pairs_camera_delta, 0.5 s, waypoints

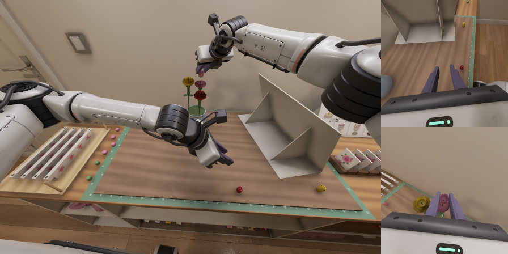R 51 -269 598, -25 -4 97, 94 -23 23, 28. L 124 102 439, 62 43 65, 27 67 -69, 34. Base. Camera 522, 0 -72 -69

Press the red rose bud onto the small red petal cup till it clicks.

R: position x=+1 y=+7 z=+6 rotation rx=+0.1 ry=-0.1 rz=+0.1 grip=-8 | L: position x=+41 y=+88 z=-5 rotation rx=+0.2 ry=+7.5 rz=+7.3 | base forward=+0 left=+0 turn_left=+0.0
